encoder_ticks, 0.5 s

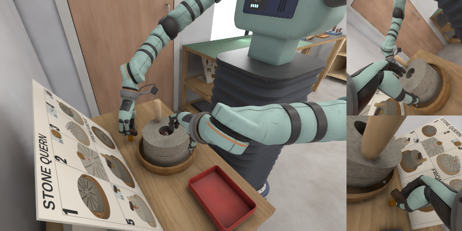R joints 53 22 -62 54 73 -43 3, 567 -67 849, 1 -4 -100, 71 70 -2, 9, tips 13 27 105, 17 49 105, 4 48 106. L joints 36 37 -36 75 123 -76 -52, 474 129 935, 1 -30 -95, -4 95 -30, 63, tips 13 -1 105, 18 -77 106, 4 -77 105. Torso joints 370. Base. Camera 681 425 1262, -42 -70 -58, -86 51 1
2647,2299,1346,2662,2873,1564,2086,9,13,27,105,17,49,105,4,48,106,2462,2473,1634,2904,3446,1188,1451,63,13,-1,105,18,-77,106,4,-77,105,370,0,0,2048

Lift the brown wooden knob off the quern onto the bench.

2644,2293,1345,2653,2869,1571,2081,0,12,41,100,17,41,102,4,41,103,2495,2416,1610,2859,3414,1197,1446,63,13,-1,105,18,-77,106,4,-77,105,370,0,0,2048
